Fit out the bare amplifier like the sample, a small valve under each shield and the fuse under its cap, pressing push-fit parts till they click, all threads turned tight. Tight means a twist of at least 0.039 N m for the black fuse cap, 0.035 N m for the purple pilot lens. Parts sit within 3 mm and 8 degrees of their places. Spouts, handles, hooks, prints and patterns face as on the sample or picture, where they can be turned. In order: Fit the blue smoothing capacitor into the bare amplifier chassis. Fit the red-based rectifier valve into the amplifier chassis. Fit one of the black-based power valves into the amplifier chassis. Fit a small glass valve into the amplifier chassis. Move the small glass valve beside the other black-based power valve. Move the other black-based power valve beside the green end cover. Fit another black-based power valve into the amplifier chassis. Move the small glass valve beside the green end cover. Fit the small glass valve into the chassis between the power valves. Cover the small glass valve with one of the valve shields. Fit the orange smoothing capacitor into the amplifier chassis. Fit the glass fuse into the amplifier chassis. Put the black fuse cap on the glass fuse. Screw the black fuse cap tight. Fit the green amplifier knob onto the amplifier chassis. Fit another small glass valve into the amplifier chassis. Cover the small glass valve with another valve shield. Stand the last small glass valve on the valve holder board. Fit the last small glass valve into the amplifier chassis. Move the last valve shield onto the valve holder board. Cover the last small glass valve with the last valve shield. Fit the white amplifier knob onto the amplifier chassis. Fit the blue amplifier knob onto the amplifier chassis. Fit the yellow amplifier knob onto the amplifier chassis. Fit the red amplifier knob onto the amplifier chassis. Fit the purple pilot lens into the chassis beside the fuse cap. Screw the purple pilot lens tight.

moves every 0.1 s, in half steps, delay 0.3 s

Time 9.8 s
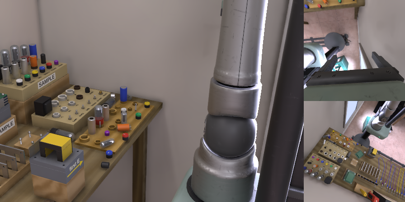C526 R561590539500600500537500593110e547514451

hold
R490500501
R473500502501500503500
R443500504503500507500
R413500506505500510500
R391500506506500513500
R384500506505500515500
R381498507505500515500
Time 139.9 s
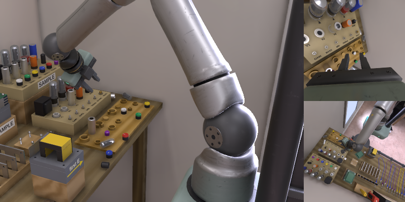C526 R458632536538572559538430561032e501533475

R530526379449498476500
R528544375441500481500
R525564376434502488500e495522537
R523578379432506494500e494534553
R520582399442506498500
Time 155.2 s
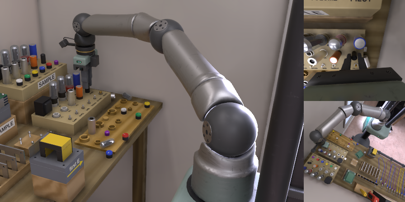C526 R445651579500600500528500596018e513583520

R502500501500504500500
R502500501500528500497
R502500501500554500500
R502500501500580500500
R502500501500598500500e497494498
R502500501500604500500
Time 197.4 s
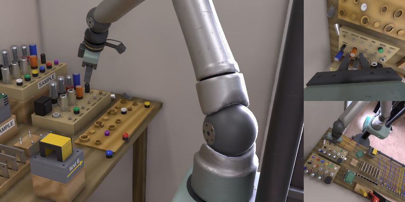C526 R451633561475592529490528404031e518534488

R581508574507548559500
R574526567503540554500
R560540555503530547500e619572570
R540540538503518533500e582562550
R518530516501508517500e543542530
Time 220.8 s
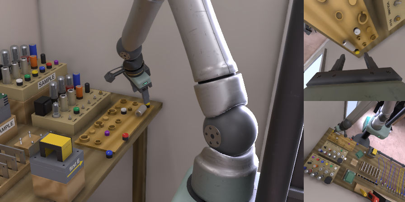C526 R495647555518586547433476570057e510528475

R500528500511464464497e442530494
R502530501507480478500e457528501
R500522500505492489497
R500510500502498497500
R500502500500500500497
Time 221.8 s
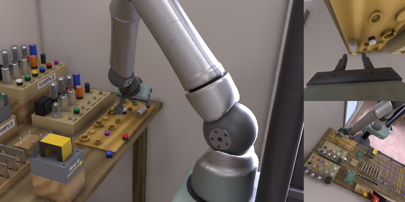C526 R495654556526571566407500536042e494536471

R501520498
R499522497
R498522499
R500522500500498500500
R502520501
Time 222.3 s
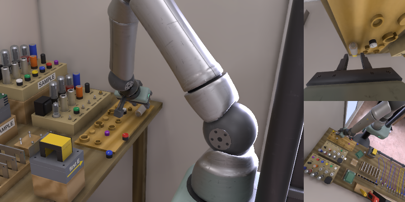C526 R495657555526571566407500536038e491538472

R500512500
R500506500
R500502500
R500502500500500500462
hold
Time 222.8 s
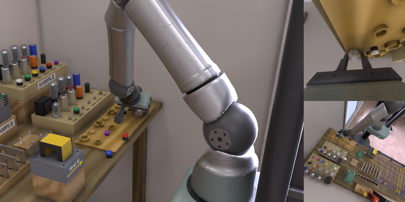C526 R495662556525571566407500536038e489541474

hold
hold
R500494500
R498482499499502502500
R491462496501504510500
R472442492502508523500
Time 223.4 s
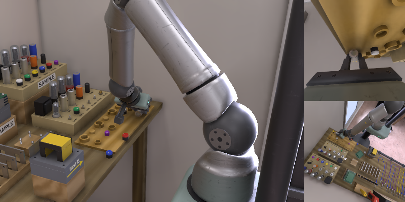C526 R495662555525571566407500536023e489541474

R453428484500516540500
R431420477498524556500
R421420475494528565500
R415426474490530567500
R416442472486532567500
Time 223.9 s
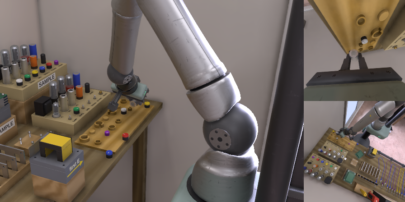C526 R487647553514575564413479544023e502528465

R416464472481532566500
R414482471478534564500
R414494471472534563500
R415500469468532560500
R417502470465532558500
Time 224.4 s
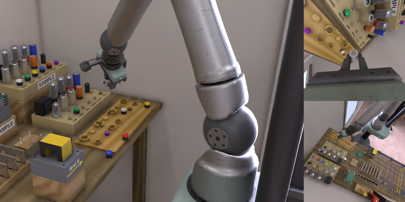C526 R464632545482582555458443571023e514521461

R415502469460532558500
R417500470457532556500
R422500469456528550500
R427504472456524543500
R445510479464518534500
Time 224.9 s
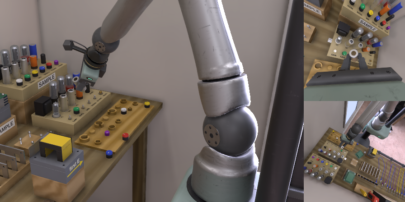C526 R441631537452578539513462592023e521524474

R466520486477510521500
R484520492489504510500
hold
hold
hold
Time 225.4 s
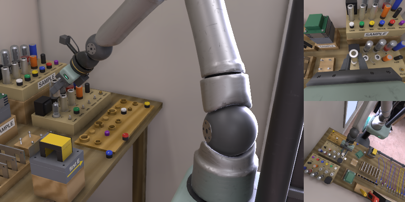C526 R426634531434571526536499593023e525532488

R500510500
R501516498
R501516498
R500514500
R500514500
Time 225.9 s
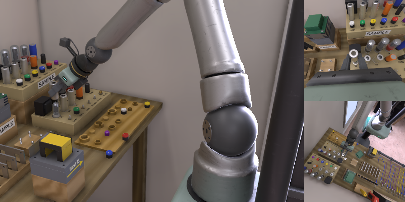C526 R426635531434570526536500593023e525532489

R500516500
R500526500
R500534500
R500536500
R500536500
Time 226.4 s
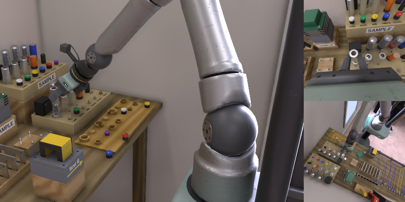C526 R426640531434570526536500593023e522535491

R500538500
R500536500
R500536500
R501540498499500497500
R501542498
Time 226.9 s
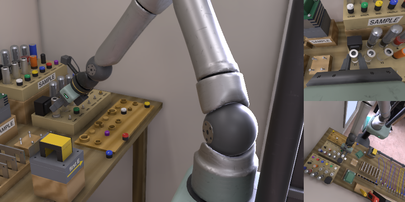C526 R426650531434570526536500593023e518539495

R496504502500500500500
hold
hold
hold
hold
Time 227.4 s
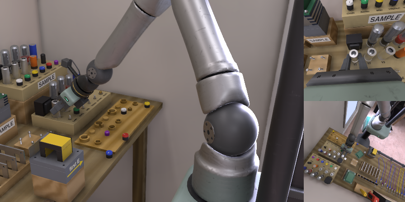C526 R426651531434570526536500593023e518539495

R499502502
R499500502
R500500500500500500510
R499500502500500500508
hold
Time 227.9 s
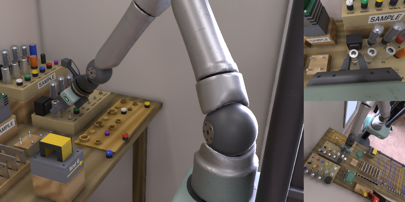C526 R425651531434571526536500593023e518539495

R500498500
hold
R500490500
R500478500
R500458500
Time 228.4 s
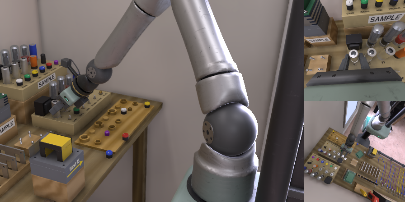C526 R425651531434571526536500593031e518539495

R502440501497502501500
R513438506488510500500
R527452510478522498500
R540474519464536496500
R550492523456548495503
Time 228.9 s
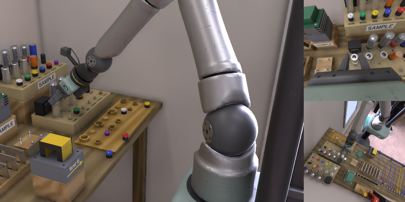C526 R427638532435572525539503592031e524533491

R558502525452554493500
R558502525453556491500
R558504525456558491500
R558504525459562490500
R560504525461564487500
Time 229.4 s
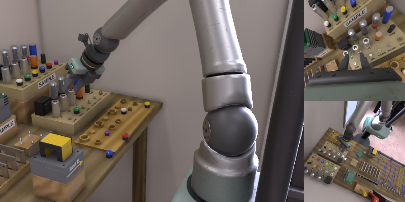C526 R441635538450584520575532558034e528529486

R559502526464564486500
R559502526468566487500
R562504526471566486500
R559508526473568483500
R559516526476568482500
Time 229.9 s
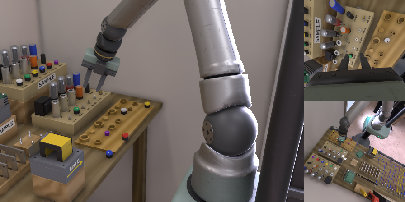C526 R457636545469594512594532491034e523528482

R558534525480570480500e473520520
R560556525482570479500e468530532
R552570522488560482500e463538531
R540572516493546486500e464540529
R524558511497530491500
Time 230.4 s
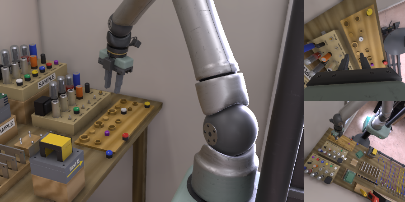C526 R474644552492600503570508429034e515533486

R510540507498514496500
R502518501
R500506500
hold
hold
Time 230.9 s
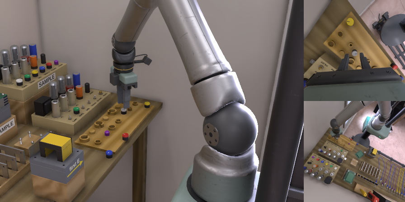C526 R480657554499600500551500414034e509540492

R500508500501500498500
R501516498
R501522498
R501520498
R500518500
R500512500
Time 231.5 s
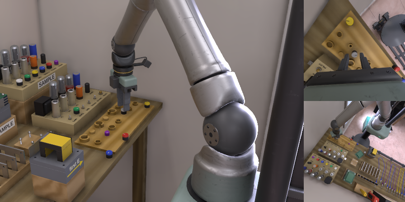C526 R480660554500600500551500414034e508541492

hold
R500502500500500500467
hold
hold
hold
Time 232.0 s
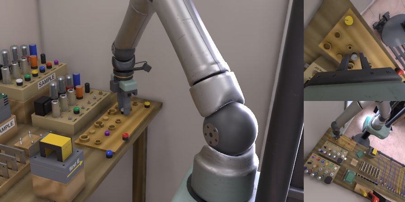C526 R480663554500600501551500414031e508543493

R500498500
R500490500
R500476500
R500456500
R498440499
R488434490500492500500
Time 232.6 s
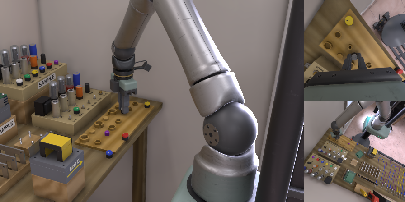C526 R480660554500600500551500414018e508541492

R470440480500484500500
R446458465500470500500
R426478452498460499500
R415492443498454499500
R410498440500450500500
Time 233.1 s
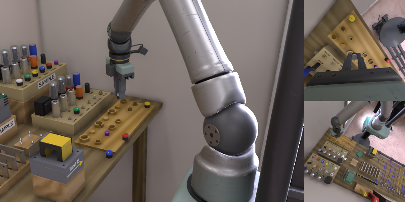C526 R473645550500600501562501422018e509534484

R410500440500450500500e476504489
R412502441500452500500e475508491
R420506446500456500500
R432510454499462502500
R456516472499474502500
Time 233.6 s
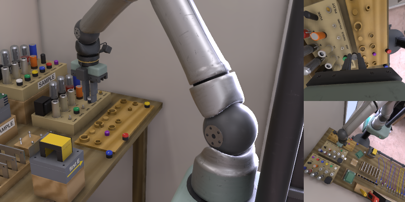C526 R449644534500600500590500457018e502535480

R478520486500488500500
R490512493500496500500
R497504498
hold
hold
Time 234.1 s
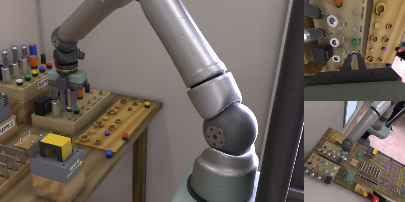C526 R438648526500600500597500477018e497538480

R502508501503498499500
R502516501503496499500
R501516498
R500514500
R500514500
R500516500
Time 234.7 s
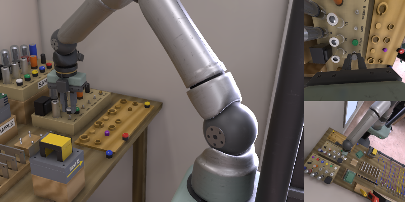C526 R438650526500600501598500479018e496539480

R502520501
R500526500
R500530500
R500540500
R502542501
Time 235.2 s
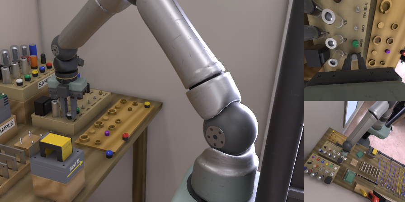C526 R438654526500600501598500479018e495541481

hold
R496504502
hold
R496504502502500501500
hold
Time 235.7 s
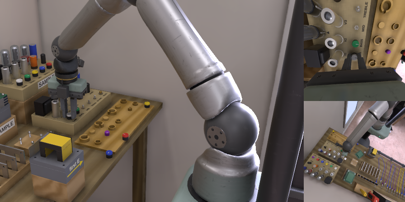C526 R438654526500600501598501479018e495541481

hold
R499502502
R500500500
R500500500502500501510
R500500500500500500509
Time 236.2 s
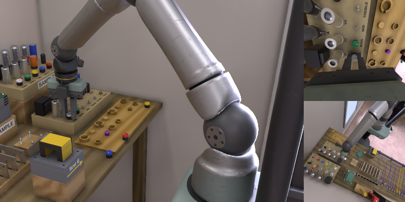C526 R438654526500600501598500479018e495541481

R500498500
R500488500
R503472499
R506456494
R514448485
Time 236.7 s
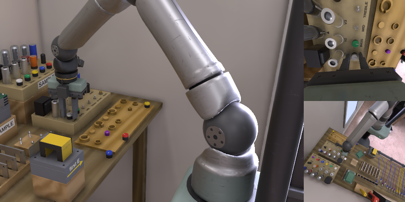C526 R438653526500600501598500479027e495540481

R537462462500502500500
R560482441500506500507
R575494424500506500500
R582502417500506500500
R585518412498506499500
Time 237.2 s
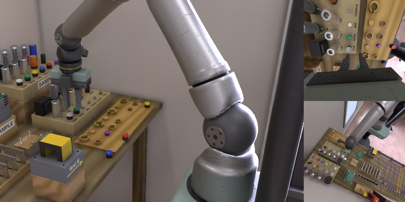C526 R446643518500600501597501477033e503530472

R583538415498508499500
R574558426
R561568439500504500500
R537558462498504499500
R515538484
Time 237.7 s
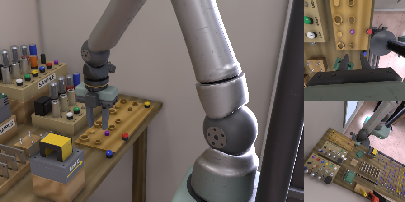C526 R468651496499600501596501471034e513521461

R505518496
hold
R500500500
hold
R500502500
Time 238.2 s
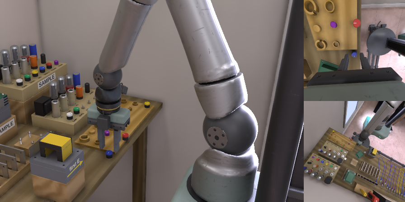C526 R473660490500600501595500469034e510523462

R498508499
R498516499
R498520499
R500520500
R500518500
R500512500
R500506500
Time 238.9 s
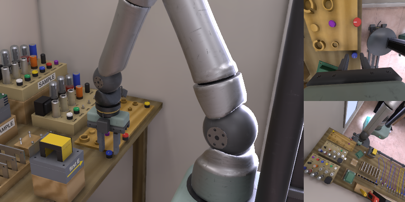C526 R473663490500600501595500469034e507525465

R500502500500500500466
hold
hold
hold
R499498502
